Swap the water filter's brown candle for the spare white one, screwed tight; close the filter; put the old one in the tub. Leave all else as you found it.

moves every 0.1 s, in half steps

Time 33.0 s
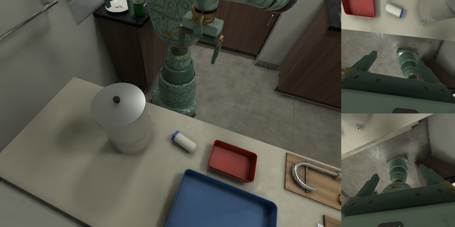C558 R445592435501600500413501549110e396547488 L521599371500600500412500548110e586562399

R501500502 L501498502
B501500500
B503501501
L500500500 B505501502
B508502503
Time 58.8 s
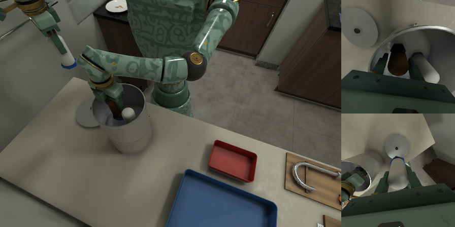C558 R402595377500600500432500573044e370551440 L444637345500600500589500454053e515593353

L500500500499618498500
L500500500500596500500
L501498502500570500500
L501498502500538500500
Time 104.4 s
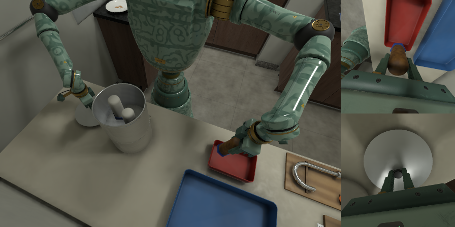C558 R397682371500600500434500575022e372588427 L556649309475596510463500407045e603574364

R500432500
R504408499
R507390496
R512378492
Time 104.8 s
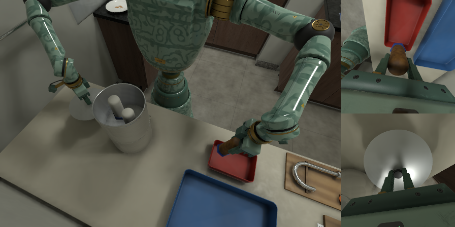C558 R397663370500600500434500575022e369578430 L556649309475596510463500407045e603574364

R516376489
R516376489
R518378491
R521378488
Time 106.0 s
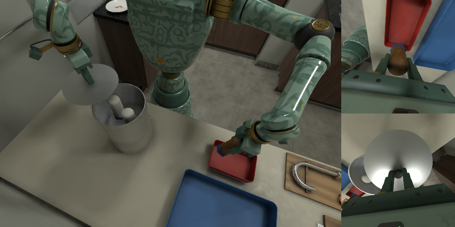C558 R430607351500600501435499576022e392550411 L556649309475596510463500407045e603574364

R603502439
R595508445
R578516454
R547524474
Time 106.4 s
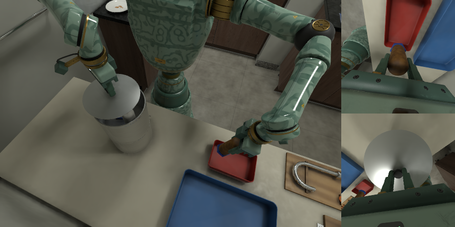C558 R450609339500600501435499576022e410552399 L556649309475596510463500407045e603574364

R518528489
R501520498
hold
hold
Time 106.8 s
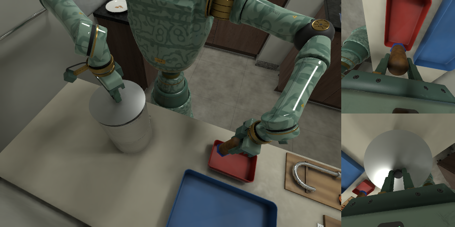C558 R452613337500600500435500576022e412555397 L556649309475596510463500407045e603574364

hold
hold
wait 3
R501498504
hold
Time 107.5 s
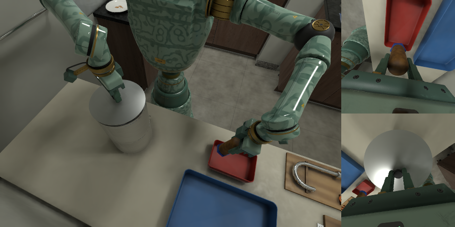C558 R452613337500600500435500576022e412555398 L556649309475596510463500407045e603574364

R499496502
hold
hold
R502508501
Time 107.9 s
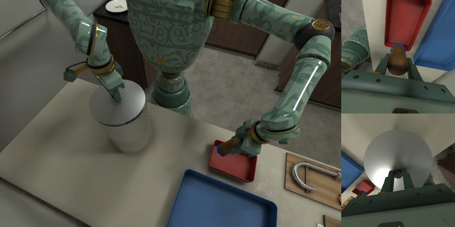C558 R452613338500600500435500576022e412555398 L556649309475596510463500407045e603574364

R502518501
R502522501
R501518502
hold
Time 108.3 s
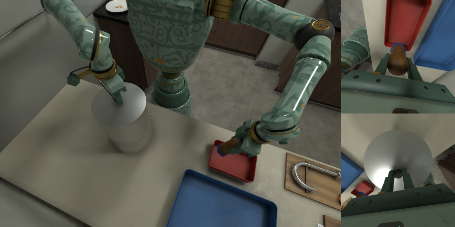C558 R452617338500600500435500576022e412557397 L556649309475596510463500407045e603574364

R501502502
hold
hold
hold
R500498500
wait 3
R501500502500500500523
hold
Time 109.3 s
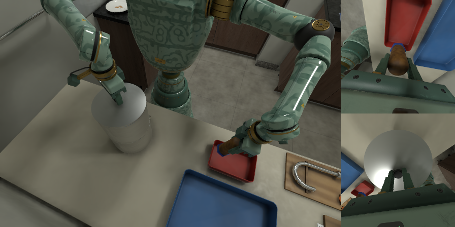C558 R452617337500600500435500576022e412557397 L556649309475596510462500407045e603574364

hold
hold
hold
R499480502
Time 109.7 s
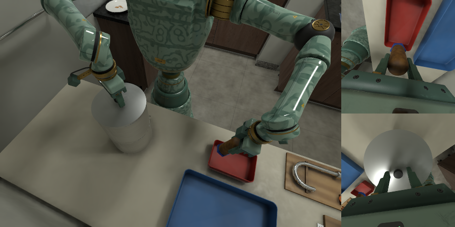C558 R452617338500600500435500576045e412557397 L556649309475596510463500407045e603574364

R497458503
R482434518 L501514502
R461420538 L501536502
R436426558 L499562502
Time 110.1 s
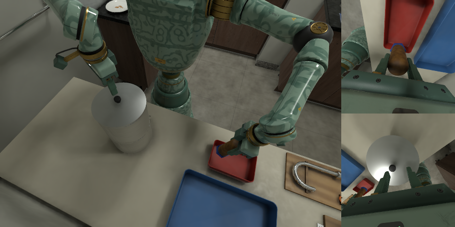C558 R449605341500600500435500576045e408550401 L556653309474596510463500407045e602575363

R417446574 L498580501
R417462578 L498580501
R424468574 L501564502500500500508
R442476559502502501500 L510544497
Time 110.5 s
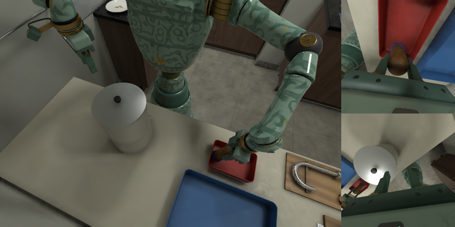C558 R431595358500600499435501576045e391543416 L556669309475596511462500407045e598581360

R460484541 L521530494
R477492521 L532524489
L540528486498500501506
L539536484
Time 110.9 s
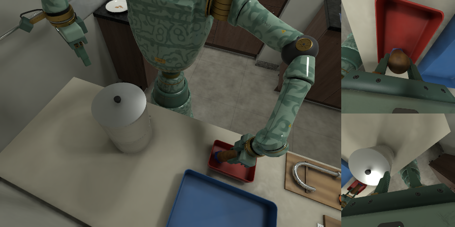C558 R427594362500600500435500576045e386542421 L563673306474596510462499407045e597584360

L539548484499500498500
L532554487
L526546490
R499498504 L523532493
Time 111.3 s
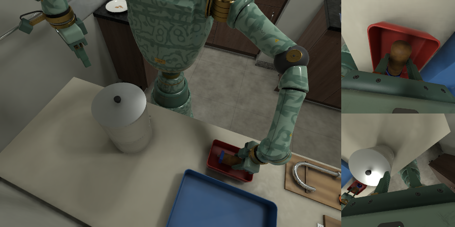C558 R427594361500600500435500576045e387542421 L569683303474596510462500407045e594590358

L519526494
L513516496
L510514499499500498517
hold
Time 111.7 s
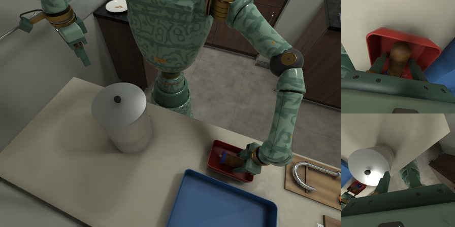C558 R427594362500600500435500576045e386542421 L571686303474596510462499407062e592593358

hold
L501484502
L499462502
L501438502
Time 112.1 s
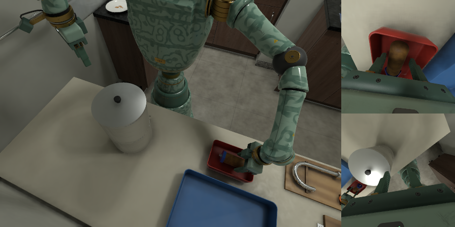C558 R427594362500600500435500576045e387542421 L571682303474596510462499407062e593592358

L502416501
L511402509502500499500
L518398520
L523410529
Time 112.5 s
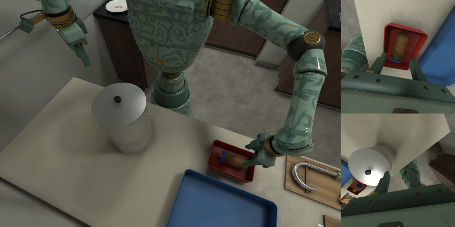C558 R427594361500600500435500576045e387542421 L574662305475596510462500407062e602582364

L527426530
L524446524
L516466518
L507482510
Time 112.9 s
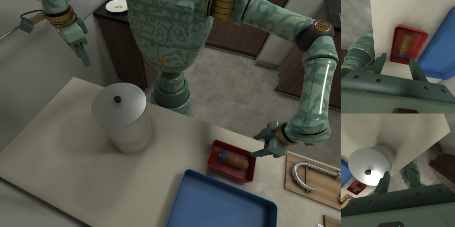C558 R427594361500600500435500576045e386542421 L578652310475596510462500407062e609579371

L503492503500500500500
L501498502
hold
hold
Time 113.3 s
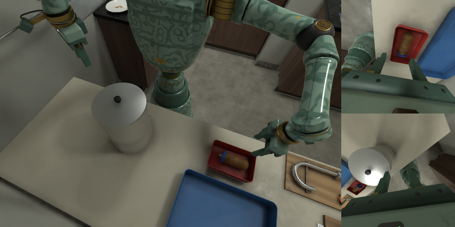C558 R427594361500600500435500576045e386542421 L578651310475596510462500407062e610578372

hold
hold
hold
hold
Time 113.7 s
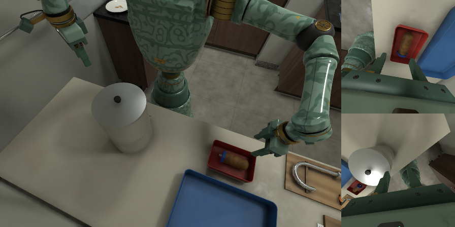C558 R427594361500600500435500576045e386542421 L578651310475596510462500407062e610578372

done
